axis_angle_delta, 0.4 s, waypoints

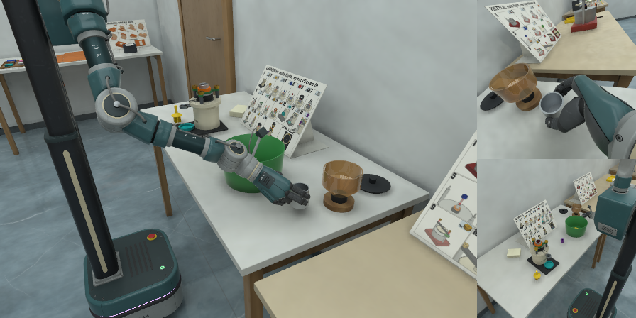R 500 -569 801, 76 1 -65, 2 -100 0, 48, tips 15 15 124, 24 77 125, 7 77 125, -10 42 56, -22 42 51. Base. Camera 36 -1188 1333, 36 80 -48, 90 -43 -4

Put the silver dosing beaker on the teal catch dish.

position: -0.5 1.8 9.0; rotation: -0.09 0.35 0.93 5.8; gripper: 3.3; thumb: 0.1 2.3 -0.4; index: -0.1 -1.1 -0.2; middle: 0.0 -1.1 -0.3; ring: 0.0 0.0 0.0; little: 0.1 -0.1 0.1
